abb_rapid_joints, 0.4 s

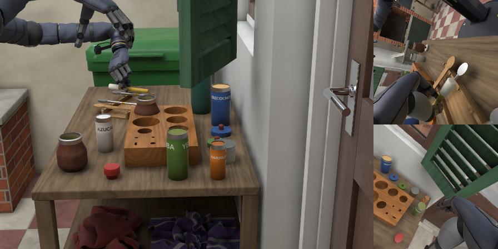R joints 110 40 -77 114 79 -97 72, 495 -119 1082, 0 0 -100, 100 0 0, 96, tips 15 -12 123, 21 106 124, 4 106 125, -13 107 122, -28 104 102. L joints 29 70 -26 75 118 -87 -127, 485 456 805, 43 -18 -88, 35 94 -2, 2, tips 15 -34 124, 16 -56 126, 6 -45 64, -10 -41 58, -22 -41 52. Torso joints 585. Base. Camera 660 -1322 1321, 2 94 -35, 100 -3 -1
T_ROB_R: MoveAbsJ [110.5,39.7,-77.4,113.6,79.1,-96.7,71.8], vmax, fine, tool0;
T_ROB_R: g_MoveTo 96.0;
T_ROB_R: Set_thumb [14.9,-12.1,123.0];
T_ROB_R: Set_index [21.1,105.7,124.2];
T_ROB_R: Set_middle [4.0,106.3,125.3];
T_ROB_R: Set_ring [-12.5,106.7,121.6];
T_ROB_R: Set_little [-28.1,104.4,102.2];
T_ROB_L: MoveAbsJ [29.2,70.0,-25.6,74.5,117.8,-87.1,-127.4], vmax, fine, tool0;
T_ROB_L: g_MoveTo 1.7;
T_ROB_L: Set_thumb [15.2,-34.0,124.2];
T_ROB_L: Set_index [15.9,-56.5,126.0];
T_ROB_L: Set_middle [6.4,-45.0,64.3];
T_ROB_L: Set_ring [-10.4,-41.5,57.6];
T_ROB_L: Set_little [-21.7,-41.2,52.0];
Set_torso [584.6];
Set_base [0.0,0.0,0.0];

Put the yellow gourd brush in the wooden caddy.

T_ROB_R: MoveAbsJ [110.5,39.8,-77.4,113.7,79.1,-96.7,71.9], vmax, fine, tool0;
T_ROB_R: Set_thumb [14.9,-12.0,123.1];
T_ROB_L: MoveAbsJ [45.4,63.7,-32.8,81.0,112.3,-93.0,-96.6], vmax, fine, tool0;
T_ROB_L: g_MoveTo 0.0;
T_ROB_L: Set_thumb [16.1,-42.4,121.8];
T_ROB_L: Set_index [17.9,-47.7,122.8];
T_ROB_L: Set_middle [6.4,-44.9,64.0];
T_ROB_L: Set_ring [-10.5,-41.7,57.5];
T_ROB_L: Set_little [-21.4,-41.2,51.8];
Set_base [0.1,0.0,0.0];
